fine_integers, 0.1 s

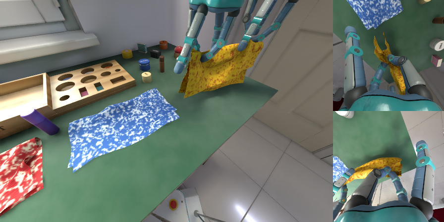R 454 -271 917, 7 5 -100, -72 -68 -9, 0, tips 0 -2 124, 76 0 122, 0 8 122, -75 0 122. L 395 -120 906, 5 2 -100, 74 68 5, 0, tips 0 5 124, 83 0 119, 0 -8 123, -75 0 122. Base. Head -8 48. Camera 155 -11 1003, 66 -9 -74, -14 -99 0
45366,-27100,91723,-28149,12126,-733,0,0,-191,12373,7559,0,12217,0,816,12242,-7528,0,12150,39494,-11983,90557,12507,28445,651,0,0,495,12374,8274,0,11899,0,-756,12304,-7500,0,12188,0,0,0,-1406,8364

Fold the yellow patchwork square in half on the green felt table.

43173,-28256,91486,-28162,12131,-686,0,0,3250,8955,7613,0,12176,0,-3367,7559,-7553,0,12188,37882,-12819,90111,12516,28447,637,0,0,-3035,8999,8439,0,11759,0,3450,7496,-7506,0,12182,2,0,0,-1406,8359
